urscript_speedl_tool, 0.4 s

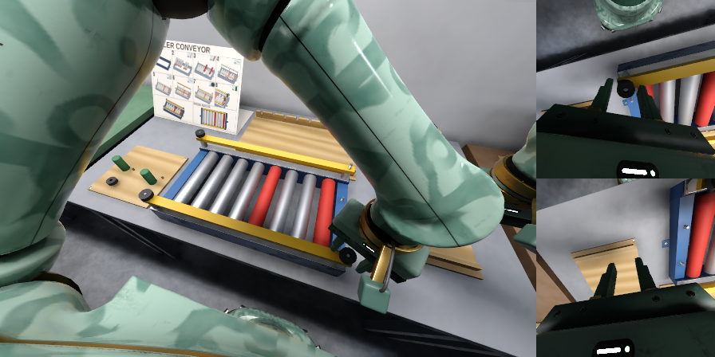R 320 312 134, 1 100 1, -95 1 30, 33. L 151 351 94, -1 100 1, -71 -1 70, 43. Base. Head 17 52. Camera 468, 0 78 62, 100 0 0

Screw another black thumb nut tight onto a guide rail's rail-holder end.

speedl(in_tool([0.000, 0.000, 0.000, 0.00, 0.00, 0.00]), a=5) # right
rq_move(178) # right
speedl(in_tool([0.000, -0.001, -0.001, 0.01, 0.01, 0.97]), a=5) # left
rq_move(255) # left
set_base([0.000, 0.000, 0.000])
set_head([0.00, 0.00])
